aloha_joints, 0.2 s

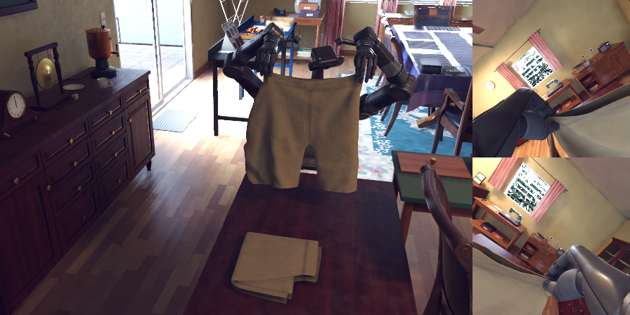R joints 151 32 -90 77 -101 79 -134, 569 -169 562, 50 0 -87, 87 0 50, 0, tips 15 37 125, 21 50 126, 3 48 125, -13 47 122, -28 49 109. L joints 138 30 -68 77 65 -90 42, 570 167 563, 50 0 -87, -87 0 -50, 0, tips 16 -40 125, 22 -53 126, 6 -50 127, -12 -47 122, -28 -49 110. Torso joints 185. Base. Camera 2243 65 1026, -88 -19 -44, -21 98 0
[2.405, 0.522, -1.190, 1.335, 1.131, -1.578, 0.730, 0.00, 0.016, -0.040, 0.125, 0.022, -0.053, 0.126, 0.006, -0.050, 0.127, -0.012, -0.047, 0.122, -0.028, -0.049, 0.110, 2.634, 0.563, -1.578, 1.340, -1.761, 1.377, -2.346, 0.00, 0.015, 0.037, 0.125, 0.021, 0.050, 0.126, 0.003, 0.048, 0.125, -0.013, 0.047, 0.122, -0.028, 0.049, 0.109, 0.185, 0.000, 0.000, 0.000]

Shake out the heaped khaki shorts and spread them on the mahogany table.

[2.405, 0.522, -1.190, 1.335, 1.131, -1.578, 0.730, 0.00, 0.020, -0.077, 0.107, 0.019, -0.032, 0.117, 0.005, -0.037, 0.120, -0.012, -0.047, 0.122, -0.028, -0.049, 0.110, 2.634, 0.563, -1.578, 1.339, -1.761, 1.377, -2.346, 0.00, 0.020, 0.073, 0.107, 0.019, 0.029, 0.115, 0.005, 0.038, 0.119, -0.013, 0.047, 0.122, -0.028, 0.049, 0.109, 0.185, 0.000, 0.000, 0.000]
